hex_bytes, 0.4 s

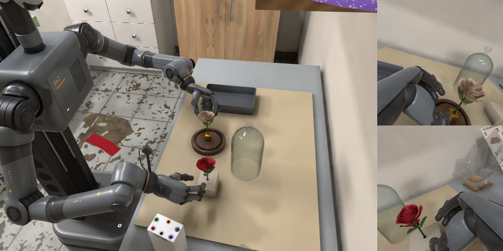R -40 777 546, 61 57 55, 67 0 -74, 33, tips 17 22 123, 26 72 125, 6 72 124, -13 40 67. L 4 762 843, 2 57 -82, -100 0 -3, 33, tips 17 -22 123, 26 -72 125, 6 -72 124, -13 -40 66. Base. Camera 869, -5 69 72, 100 8 0

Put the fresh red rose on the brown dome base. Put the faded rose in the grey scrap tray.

8AF7EE996800800800CAF80085380080179180080078F8038008008008627E0977800800800CA08017B98007EC8847FE80086E801800800800800800800
